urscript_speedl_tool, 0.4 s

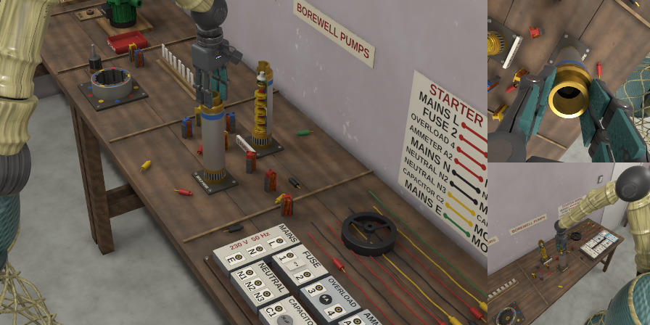R -85 976 1609, 0 100 1, -70 0 -71, 39. Base. Camera 1248, 0 59 80, 100 1 0

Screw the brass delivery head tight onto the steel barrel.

speedl(in_tool([0.000, 0.000, 0.001, 0.01, 0.01, 1.91]), a=5)
rq_move(188)
set_base([0.000, 0.000, 0.000])
